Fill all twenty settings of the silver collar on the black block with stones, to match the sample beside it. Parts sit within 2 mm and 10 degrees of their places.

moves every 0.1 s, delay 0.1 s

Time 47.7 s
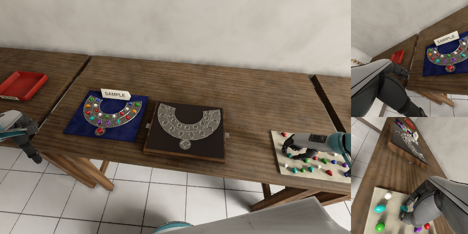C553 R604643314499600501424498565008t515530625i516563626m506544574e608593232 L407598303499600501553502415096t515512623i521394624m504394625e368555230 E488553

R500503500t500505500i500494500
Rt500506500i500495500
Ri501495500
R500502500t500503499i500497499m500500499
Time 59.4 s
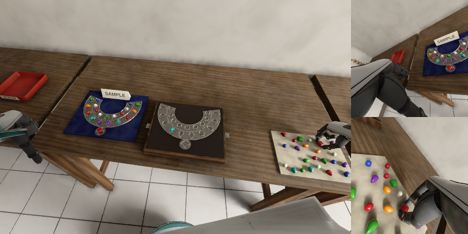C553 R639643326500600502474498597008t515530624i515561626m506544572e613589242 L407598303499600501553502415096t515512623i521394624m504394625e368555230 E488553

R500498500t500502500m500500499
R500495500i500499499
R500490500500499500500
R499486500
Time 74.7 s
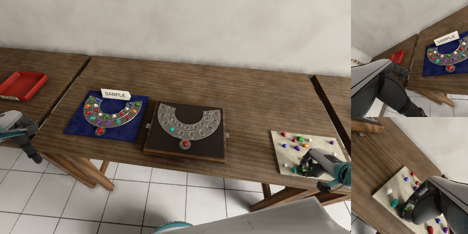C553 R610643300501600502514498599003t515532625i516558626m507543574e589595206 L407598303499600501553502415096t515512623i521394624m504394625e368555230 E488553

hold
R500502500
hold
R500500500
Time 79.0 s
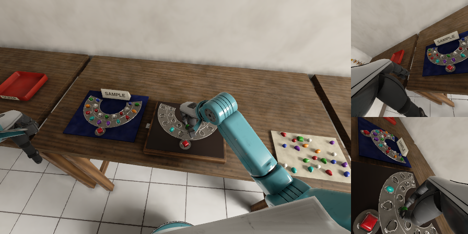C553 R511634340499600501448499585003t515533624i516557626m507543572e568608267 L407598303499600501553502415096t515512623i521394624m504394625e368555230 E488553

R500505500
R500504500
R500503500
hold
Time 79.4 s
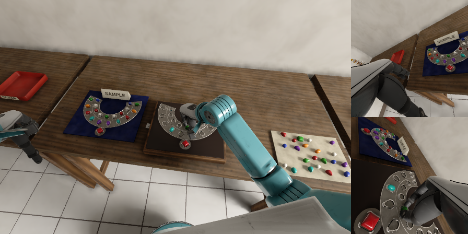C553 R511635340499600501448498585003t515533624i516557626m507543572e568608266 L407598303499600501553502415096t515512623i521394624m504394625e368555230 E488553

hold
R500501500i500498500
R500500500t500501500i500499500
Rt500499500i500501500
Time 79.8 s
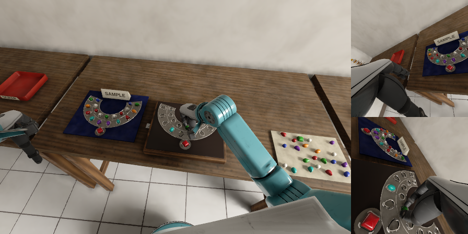C553 R511635340499600501448498585003t515533624i516558626m507543572e568608266 L407598303499600501553502415096t515512623i521394624m504394625e368555230 E488553

R500499500t500498500
R500496500t500497500i500502500
R500493500t500497500i500503500
R500490500t500497500i499506500
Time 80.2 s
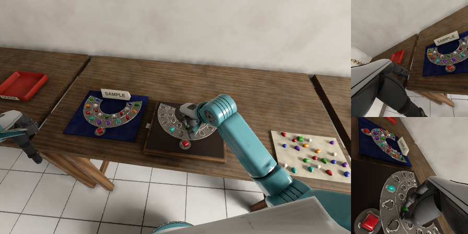C553 R511634340499600501448498585006t515530624i516560626m507543572e568608267 L407598303499600501553502415096t515512623i521394624m504394625e368555230 E488553

R500490499t500499500m500500501
R500493499m500500502
hold
hold
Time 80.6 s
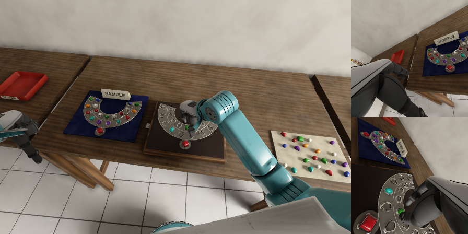C553 R511631340499600501448498585010t515529624i515564626m507543574e568608267 L407598303499600501553502415096t515512623i521394624m504394625e368555230 E488553

hold
Rt501505500i501494500
R500500500501500499500
R500503500i501493500
R500507500500500500500t500504500i501493499
R500508500t500504500i501494500
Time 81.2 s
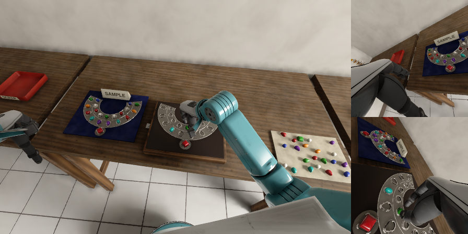C553 R511632340500600502448498585002t515534624i516558626m507543574e568608267 L407598303499600501553502415096t515512623i521394624m504394625e368555230 E488553

R500505500i501494500
R500502501t500504500i500495500
R499501501t500504500
R499501500t500504500
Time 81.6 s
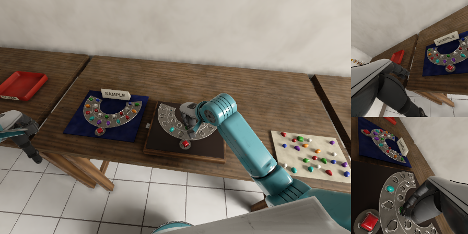C553 R511633340499600502448498585000t515538624i517552626m507543574e568608267 L407598303499600501553502415096t515512623i521394624m504394625e368555230 E488553

R499501498t500505500
R501501497t500502499i500497499
R502501498t500502499m499500499
R502501500t501502499m499500498
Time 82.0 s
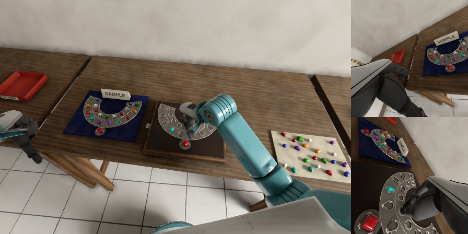C553 R511633340499600502448498585000t515540625i516552626m507543574e568608266 L407598303499600501553502415096t515512623i521394624m504394625e368555230 E488553

R502501502
R501501502
R500501500
hold
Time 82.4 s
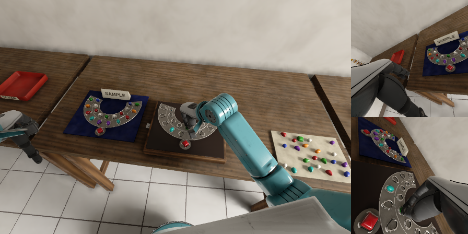C553 R511633340499600502448498585000t515539624i517552626m506543572e568608267 L407598303499600501553502415096t515512623i521394624m504394625e368555230 E488553

hold
hold
R500497500t500501500i500499500
R501492500t500496500i500504501m500500501
R506488498500504500500t500491500i499511500m500500502
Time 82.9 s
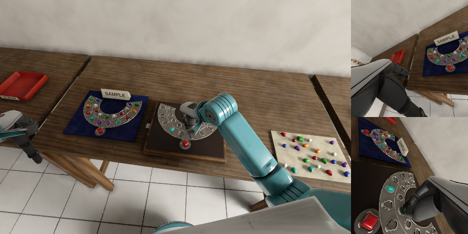C553 R511632340499600501448498585000t515539625i516553626m506543572e568608267 L407598303499600501553502415096t515512623i521394624m504394625e368555230 E488553

R514486495500509500500t500490500i499511499
R528489490500514500500i499510499
R542493486500518500500
R549497483500520500500
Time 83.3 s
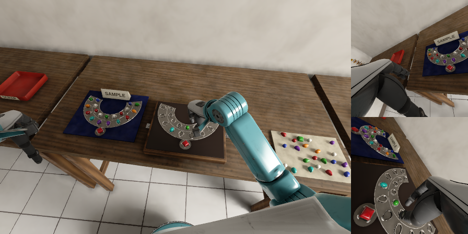C553 R522628336499600502464498593009t515529625i516563625m506543574e572609261 L407598303499600501553502415096t515512623i521394624m504394625e368555230 E488553

R550499483500520500500
R550500483500520499500
R550500483500520499500
R550500483500520499500
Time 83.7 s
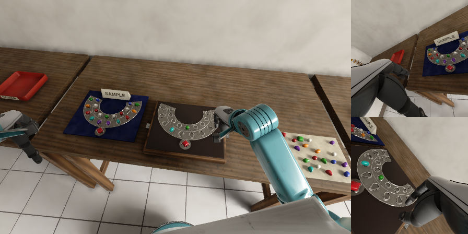C553 R543627329500600502493498600010t515529625i516564625m506543574e580609247 L407598303499600501553502415096t515512623i521394624m504394625e368555230 E488553

R550501483499519500500
R550501483499519500500
R550500483500520499500
R550500483500520499500
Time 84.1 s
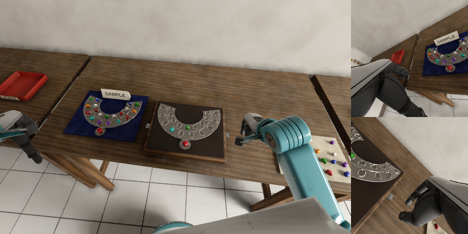C553 R564627322500600502521498598010t515529625i516564625m506543574e584607235 L407598303499600501553502415096t515512623i521394624m504394625e368555229 E488553

R550500483500520500500
R550500483500520500500
R550501483500520499500
R549501483499520499500
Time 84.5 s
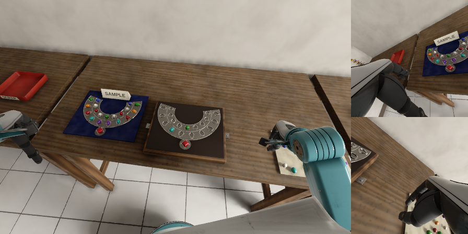C553 R585627315500600502548498588010t515529625i516564625m506543574e586605225 L407598303499600501553502415096t515512623i521394624m504394625e368555230 E488553

R550500483499519499500
R550500483500519499500
R550500482500520499500
R550500483500520500500
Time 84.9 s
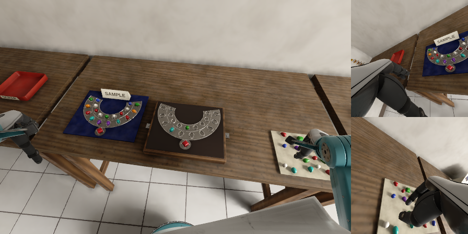C553 R606627307501600501571498571010t515529625i516564625m506543574e586604220 L407598303499600501553502415096t515512623i521394624m504394625e368555230 E488553

R550501483500520500500e505497499
R550504483500519499500
R547507484499517499500
R534511488499514499500
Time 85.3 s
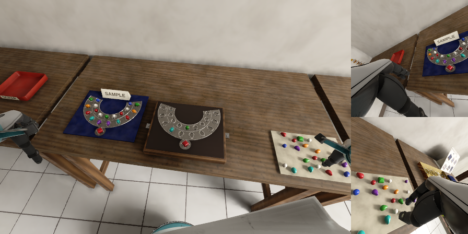C553 R627629300501600501587499549010t515529625i516564625m506543574e587603220 L407598303499600501553502415096t515512623i521394624m504394625e368555230 E488553

R520514494500511499500
R508511498
hold
hold
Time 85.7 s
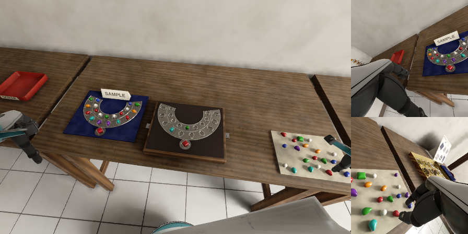C553 R632633298502600501591498541010t515529625i516564625m506543574e586604221 L407598303499600501553502415096t515512623i521394624m504394625e368555230 E488553

R500500500500500500500
hold
R500504500500501500500
R500512500500502500500
R499518500500502500500
R500518500500502500500e498500497
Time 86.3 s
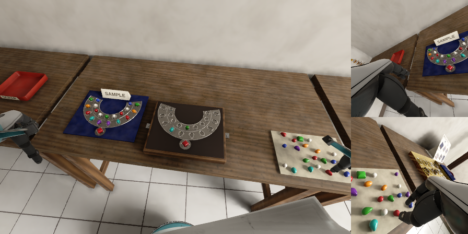C553 R632636298501600500592499539010t515529625i516564625m506543574e584604221 L407598303499600501553502415096t515512623i521394624m504394625e368555230 E488553

R500515500e504497495
R500511500e507495494
R500509499e505497496
R500506500e502499498
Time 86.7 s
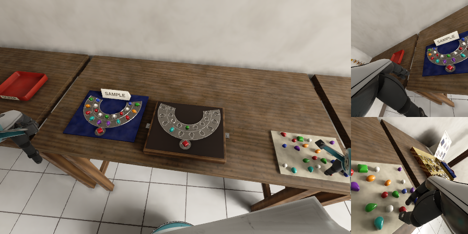C553 R632642298501600500593499538010t515529625i516564625m506543574e586603219 L407598303499600501553502415096t515512623i521394624m504394625e368555230 E488553

hold
R500501500
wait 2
Rt500506500i500495500
hold
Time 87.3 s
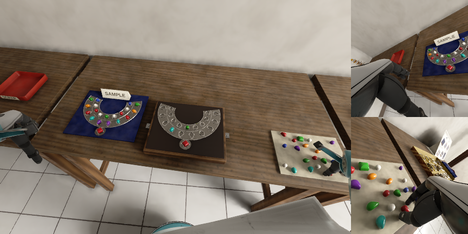C553 R632643298501600500593499538010t515529625i516564625m506543574e586603219 L407598303499600501553502415096t515512623i521394624m504394625e368555230 E488553

Rt500506500i500495500
Rt500506500i501495500
Rt500503500i500499500
R501501499t500503499i500498499m500500499
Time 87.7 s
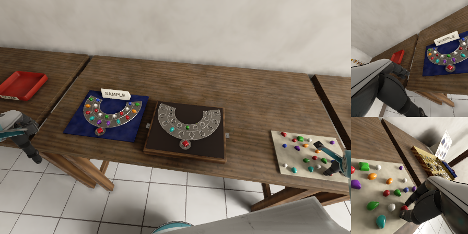C553 R632643298501600501593499538004t515533625i516559626m506543574e586603219 L407598303499600501553502415096t515512623i521394624m504394625e368555230 E488553

R501502499m500500498
hold
R500503500
hold
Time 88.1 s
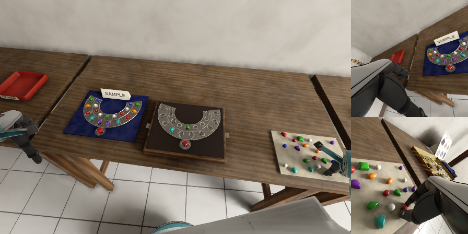C553 R632643298501600501593499538003t515533625i516559625m506544573e586603219 L407598303499600501553502415096t515512623i521394624m504394625e368555230 E488553

R500502500
R501500500
R501498500
R500495500
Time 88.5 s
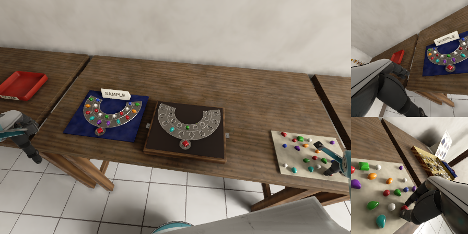C553 R632643298501600500593499538003t515533625i516559625m506544573e586603219 L407598303499600501553502415096t515512623i521394624m504394625e368555230 E488553

R499490500500499500500
R499486501500495500500
R497486503500491500500
R494490505500488500500
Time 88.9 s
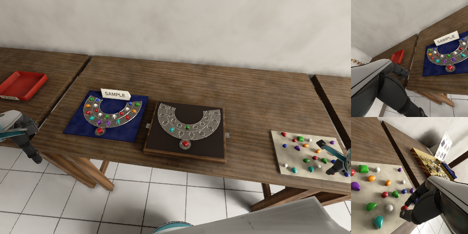C553 R632638298501600500591499542003t515533625i516559625m506544573e589601218 L407598303499600501553502415096t515512623i521394624m504394625e368555230 E488553

R485493512500485500500
R473494521500484500500
R462492528500485500500
R456490531500485500500e505504518
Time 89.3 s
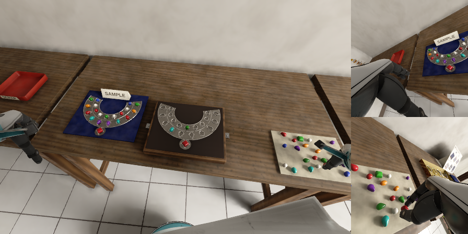C553 R624635305501600501580499560003t515533625i516559625m506544573e591601220 L407598303499600501553502415096t515512623i521394624m504394625e368555230 E488553

R453490531500485500500e505504521
R451490530500485501500
R451490529500485501500
R450489528500484500500
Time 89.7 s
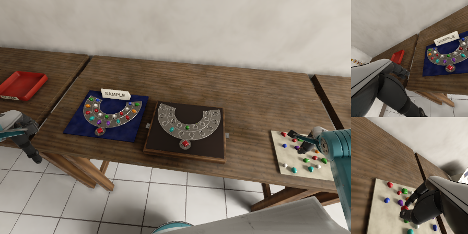C553 R604631318501600501565499576003t515533625i516559625m506544573e592603230 L407598303499600501553502415096t515512623i521394624m504394625e368555230 E488553

R449490527500484500500
R448492525501485501500
R448495523500485501500
R447498522500485501500
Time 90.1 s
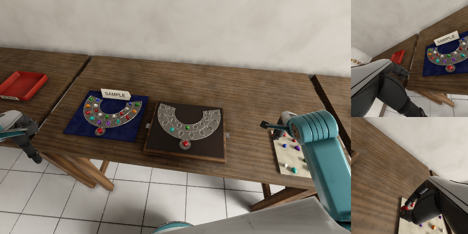C553 R582627329501600501547498588003t515533625i516559625m506544573e589606242 L407598303499600501553502415096t515512623i521394624m504394625e368555230 E488553

R447500521500485501500
R446501519500485501500
R445500517500485501500
R445499515501484500500
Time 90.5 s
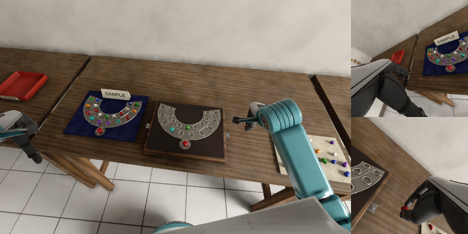C553 R560627337501600501527499596003t515533625i516559625m506544573e581608254 L407598303499600501553502415096t515512623i521394624m504394625e368555230 E488553

R444500513501484501500
R444500512500485501500e480500523
R444500510500485501500
R444500509500485500500
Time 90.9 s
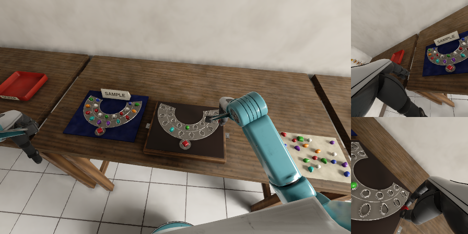C553 R536627343501600501505499600003t515533625i516559625m506544573e572608264 L407598303499600501553502415096t515512623i521394624m504394625e368555230 E488553

R443500507500485500500
R443499506500485501500e483493525
R443500504500484501500e490489530
R444501502500484501500e493485533
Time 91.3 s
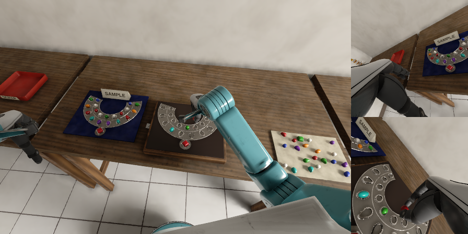C553 R512627346500600501483499598003t515533625i516559625m506544573e564605275 L407598303499600501553502415096t515512623i521394624m504394625e368555230 E488553

R448502501500485501500e491485529
R458504500500486501500e494486525
R470506499500488501500e498489518
R483508499500491501500
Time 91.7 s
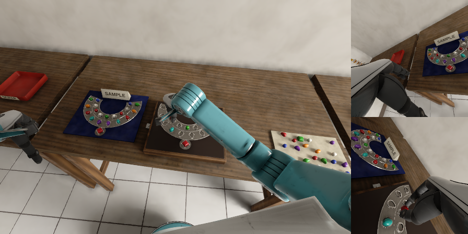C553 R493628346500600502462499593003t515533625i516559625m506544573e561599285 L407598303499600501553502415096t515512623i521394624m504394625e368555230 E488553

R492507500500494501500
R497505499
hold
hold
